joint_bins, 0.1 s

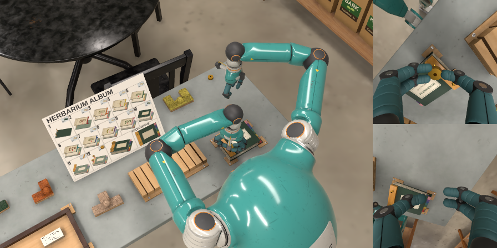R joints 90 88 -54 112 -80 96 -57, 454 -319 153, -1 -1 -100, 24 -97 0, 30, tips 0 -24 129, 12 23 130, -12 23 130. L joints 110 10 -71 99 -95 94 143, 305 -152 72, -1 -1 -100, 85 53 -1, 16, tips 0 19 130, 12 -13 131, -12 -15 131. Torso joints 411. Base. Camera -264 577 1620, 42 -37 -83, -69 -72 -3

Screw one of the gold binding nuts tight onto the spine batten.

128 128 128 128 128 128 128 61 128 128 128 128 128 128 128 128 128 127 128 127 128 127 127 128 2 128 128 128 128 128 128 128 128 128 128 128 128 128
